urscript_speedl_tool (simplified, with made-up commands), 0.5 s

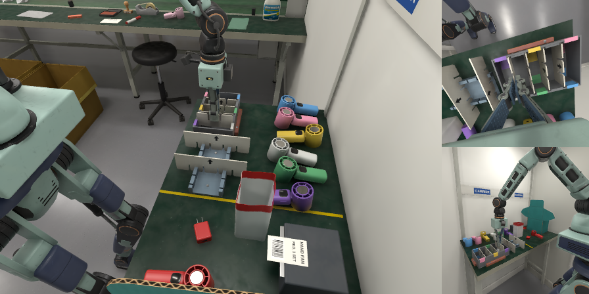R -24 486 631, 0 100 0, 17 0 99, 2. Base. Camera 1362, -1 71 71, 100 1 0

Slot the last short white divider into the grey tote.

speedl(in_tool([-0.002, 0.000, 0.044, -0.01, 0.01, 0.00]), a=5)
rq_move(255)
set_base([0.000, 0.000, 0.000])
